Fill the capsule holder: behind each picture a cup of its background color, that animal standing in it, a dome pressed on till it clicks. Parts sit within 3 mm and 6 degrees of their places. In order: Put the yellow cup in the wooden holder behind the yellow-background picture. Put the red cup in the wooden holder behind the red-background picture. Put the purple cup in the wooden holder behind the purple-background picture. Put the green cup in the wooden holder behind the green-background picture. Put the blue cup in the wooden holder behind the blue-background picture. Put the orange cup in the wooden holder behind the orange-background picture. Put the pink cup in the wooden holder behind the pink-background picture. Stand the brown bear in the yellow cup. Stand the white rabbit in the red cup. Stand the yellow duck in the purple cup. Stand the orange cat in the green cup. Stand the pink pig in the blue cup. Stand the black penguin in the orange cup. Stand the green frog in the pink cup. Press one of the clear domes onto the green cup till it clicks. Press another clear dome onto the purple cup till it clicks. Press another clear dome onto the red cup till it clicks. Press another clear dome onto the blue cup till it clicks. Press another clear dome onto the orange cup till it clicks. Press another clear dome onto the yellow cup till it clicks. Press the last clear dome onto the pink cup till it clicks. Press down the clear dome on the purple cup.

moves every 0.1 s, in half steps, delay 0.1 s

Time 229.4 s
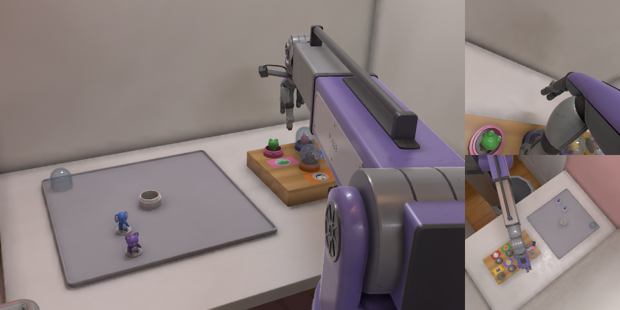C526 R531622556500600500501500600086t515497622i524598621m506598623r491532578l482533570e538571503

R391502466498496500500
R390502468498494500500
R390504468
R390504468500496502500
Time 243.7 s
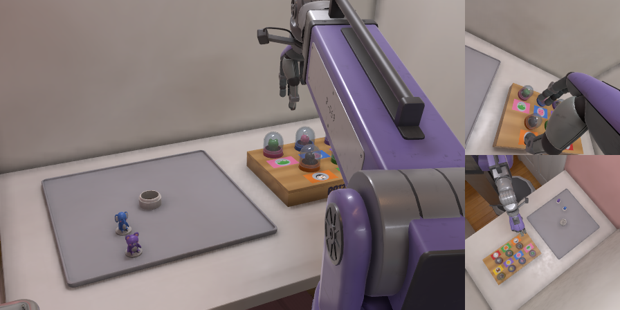C526 R528590503500600501495499600058t515511622i524584623m506584623r491532578l482532570e535545451

hold
R500500500
hold
hold
hold
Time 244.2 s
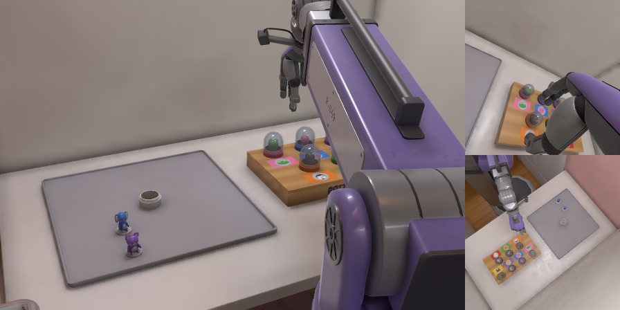C526 R528590502500600500495500600058t515511622i524584623m506584623r491532578l482532570e535545450

R510502518t500498500i500502500m500502500
R524506540500502500500
R539510563500504500500
R548512575500506500500
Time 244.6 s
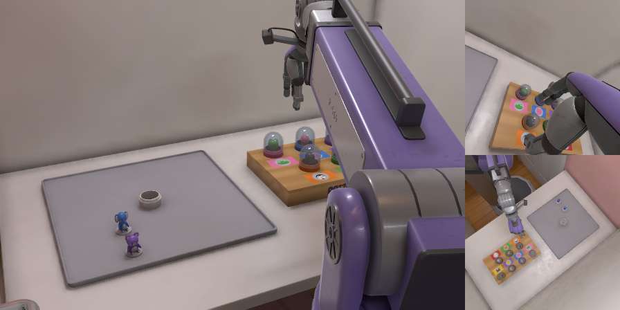C526 R531591507500600500496500600062t515509622i524586623m506586623r491532578l482532570e537545454

R553516584500506500500
R555520586502506500500
R555522586502506500500
R555524586501506498500
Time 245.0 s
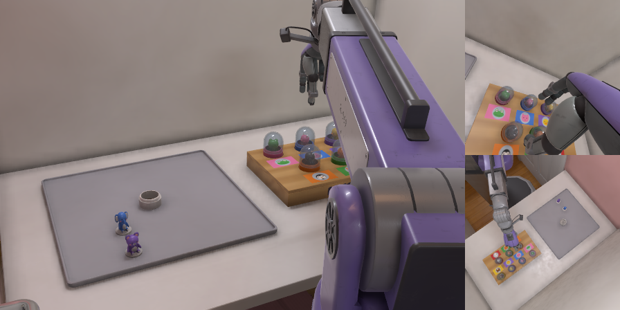C526 R542595525499600500500500600062t515509622i524586623m506586623r491532578l482532570e545548470

R553528586501506498500
R553530584502506500500
R552536582502506500500
R551540578502506500500
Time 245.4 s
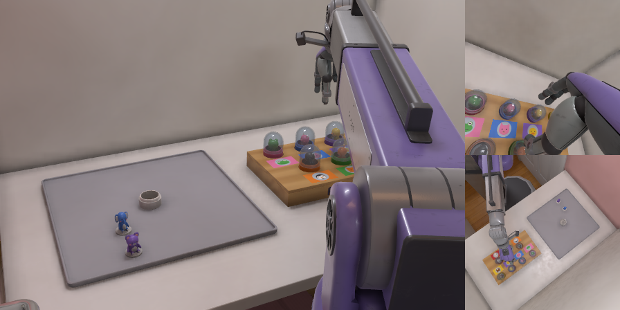C526 R553601542500600499504501600062t515509622i524586623m506586623r491532578l482532570e553552488

R548550575502506500500
R546554571502506500500
R534562556
R524564540502504500500
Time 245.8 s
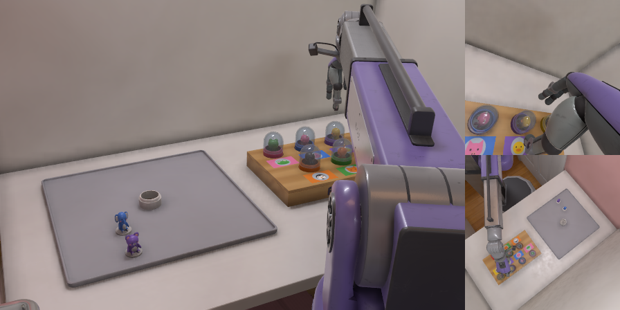C526 R563611558499600499507501600062t515509622i524586623m506586623r491532578l482532570e561560503

R512554518
R505536505
R500516498
hold
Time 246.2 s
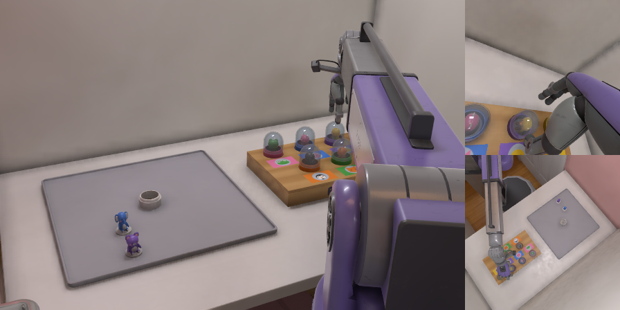C526 R566621562499600500509500600062t515509622i524586623m506586623r491532578l482532570e564570509

hold
R498518499
R498538499
R498548499
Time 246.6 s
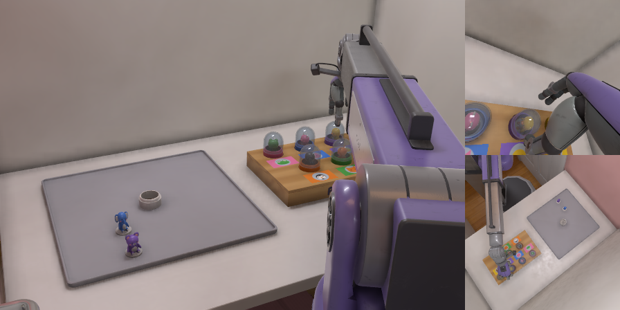C526 R566624562500600500509500600062t515509622i524586623m506586623r491532578l482532570e564572508

R500544500
R500532498
R500518498
hold
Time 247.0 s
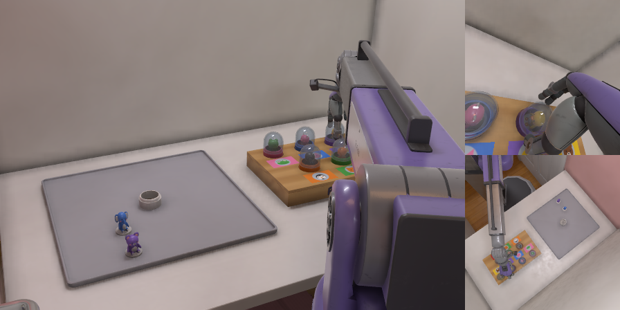C526 R566632562500600500509500600062t515509622i524586623m506586623r491532578l482532570e564580509

R498500499
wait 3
Rt500503500i500497500m500496500
Rt500506500i500494500m500493500
Rt500510500i500491500m500490500
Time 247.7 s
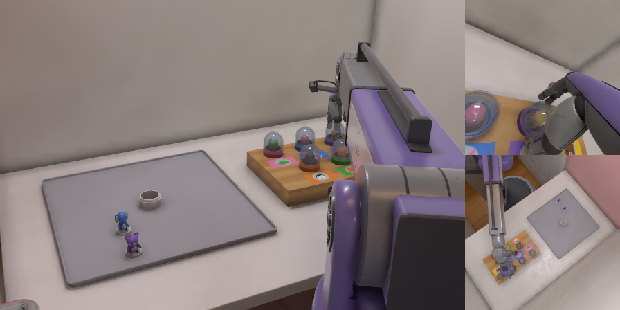C526 R566633562500600500509500600060t515510622i524585623m506585623r491532578l482532570e564581509

Rt500510500i500489500m500493500
Ri500496500m500495500
Rt500494500i500496500m500499500
Rt500498499m500497499
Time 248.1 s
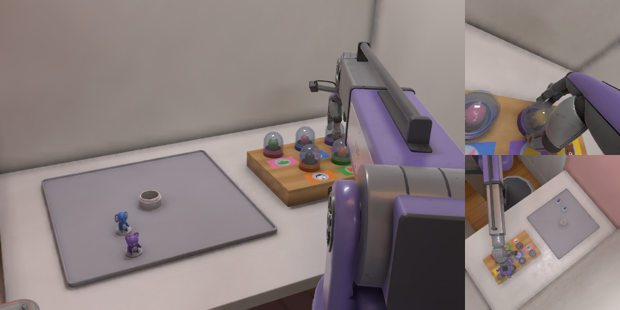C526 R566633562500600500509500600046t515516622i524576623m506577623r491532578l482532570e564581509

Rt500504499i499495500m500495499r500499497l500500499
R500498498t501511498i499494499m500493498r500499496l501499496
Ri499494499l502499496
R500496498t501513498i499492499m500492499r500499496l502500496
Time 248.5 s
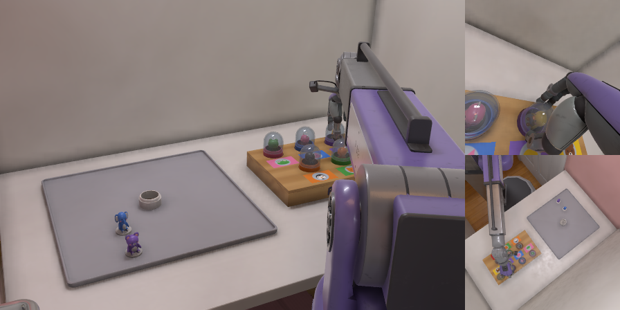C526 R566633562500600500509500600044t515515622i524574623m506575623r491531576l482531567e564581509

R500494498t500512498r500499496l502500496
R498492499r500499496l501499496
R497494497r500499496l501499496
R495498497i500492499r500499496l500499496
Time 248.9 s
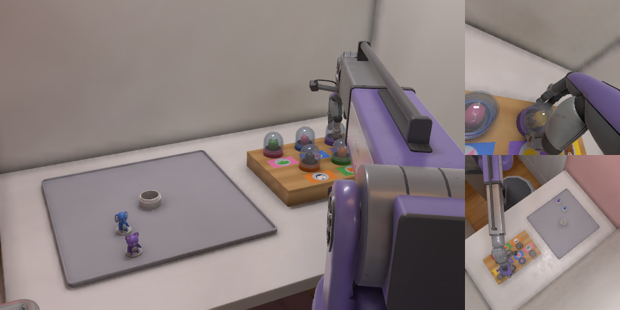C526 R566632562500600500509500600044t515515622i523573623m507574623r492530572l484531562e564580509

R497502497
R498502499r500499496l500500498
Rr500499496l500501498
hold
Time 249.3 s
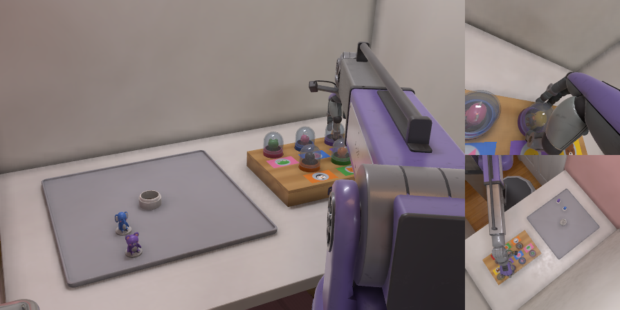C526 R565633562500600500509500600044t515515622i524573623m507574623r492529568l484530559e563581508

Ri499493499m499492498r500500496
hold
Rt500509498i499495499m500494498r500500498
R500498498500502498500t500503500i500498500m500498500r500500501
R500498498500504498500t500499500i500501500m501500500
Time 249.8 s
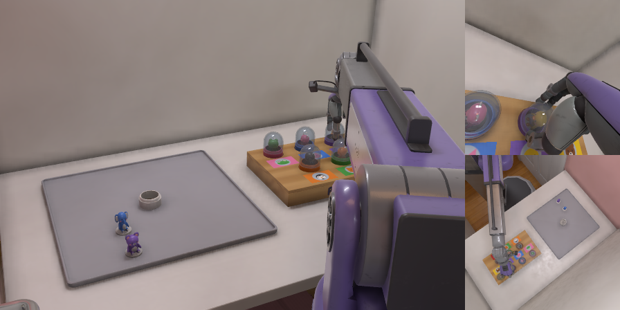C526 R565633562500600500509500600044t515515622i524573623m506574623r492528565l483531557e563581508

R498498499500506500500m500501500
R498498499500506500500t500499500i500501500m500501500
R500498498500508500500t500499500i500501500m500501500
Rt500497500i500503500m500503500
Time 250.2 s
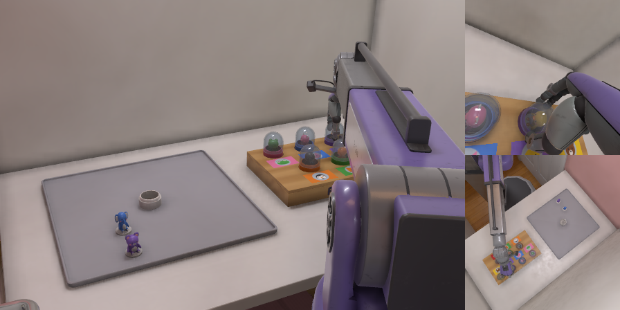C526 R565633562500600500513500599047t515513622i524575623m507576623r492528567l483531557e562580509

R498494499500504500500t500494500i500508500m500508500r500500503l500499504
R498488499t500495500i500509500l500499506
R498468499t500498500r499503506l499501509
R499448496t500502500i499503500r499502506l499501507
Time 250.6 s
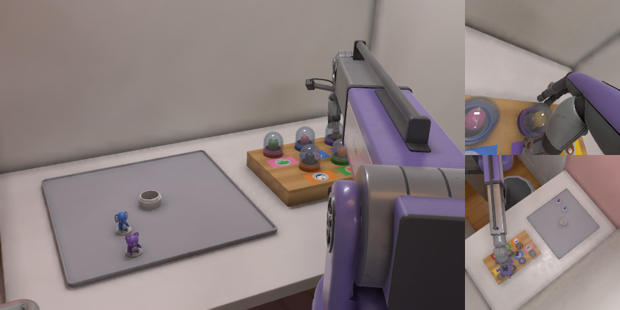C526 R565632562500600500515500599060t515508622i524582623m507583623r492528570l483530561e562580509

R499422496t500503500
R499406494r500501503
R497394486r500501503l500501502
R496396476l500501502
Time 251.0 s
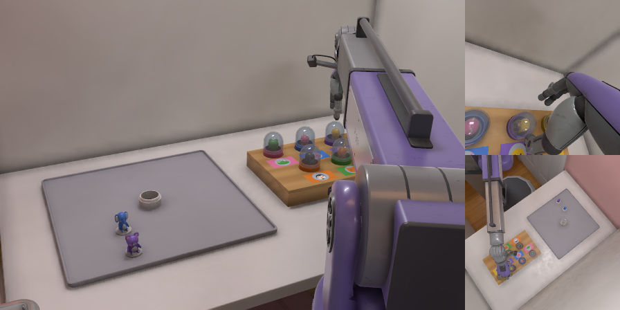C526 R565615561500600500515500599059t515510622i523584623m507584623r491531576l482531567e562568508

R494402458l500501504
R492414440
R489430420
R488448406500500500500
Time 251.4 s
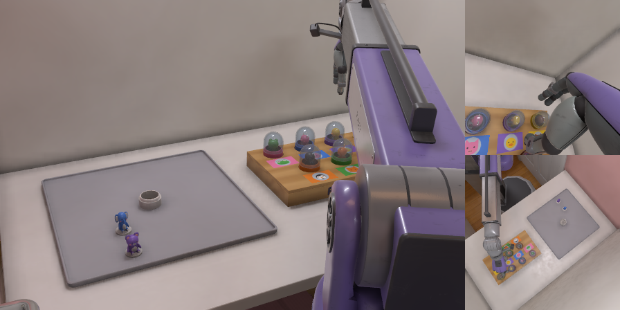C526 R564597552500600500515500599059t515511622i523584623m507584623r491531578l482532570e561551500

R488466398
R489478394
R489488400
R490494412
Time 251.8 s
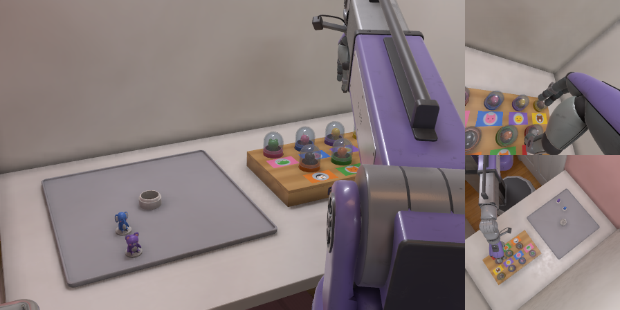C526 R562590531500600501516499599058t515511622i523584623m507584623r491531578l482532570e559545481

R492496432
R494498456
R497500480
hold
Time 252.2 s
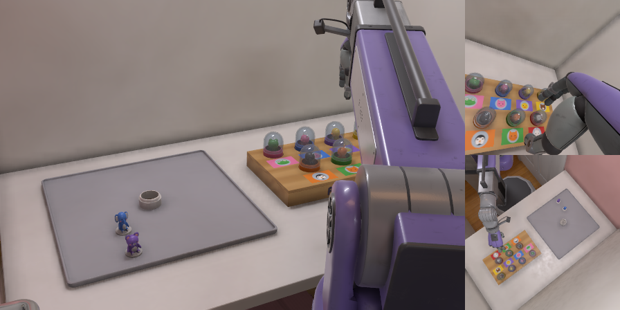C526 R561590519500600501516499599058t515511622i523584623m507584623r491531578l482532570e557544467

R500500498
hold
hold
hold
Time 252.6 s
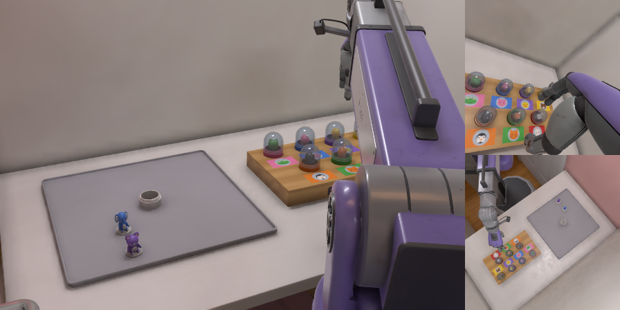C526 R561590519500600500515500599058t515511622i523584623m507584623r491531578l482532570e557544466

hold
hold
hold
hold
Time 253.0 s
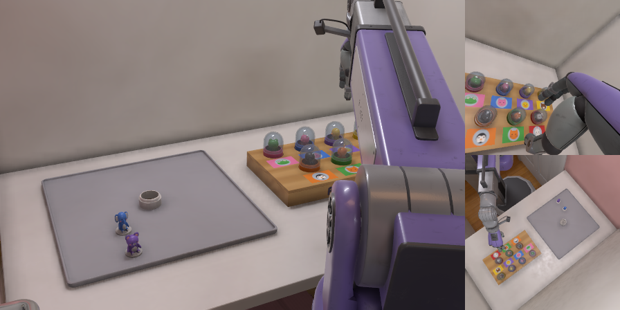C526 R561590519500600500515500599058t515511622i523584623m507584623r491531578l482532570e557544466

done
